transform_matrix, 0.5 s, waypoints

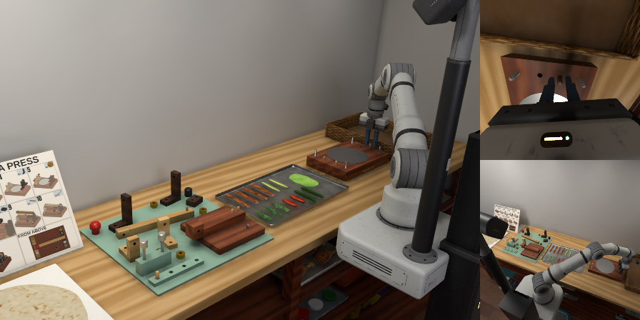R 525 -524 74, 0 1 -100, -98 -20 0, 21. Base. Camera -606 1355 890, 66 -64 -40, -69 -73 4
matrix: 0.201 -0.980 -0.004 0.525 -0.980 -0.201 0.007 -0.524 -0.007 0.002 -1.000 0.074; gripper: 0.021
base: 0.000 0.000 0.000

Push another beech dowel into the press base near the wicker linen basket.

matrix: 0.201 -0.980 -0.003 0.525 -0.980 -0.201 0.006 -0.524 -0.007 0.002 -1.000 0.090
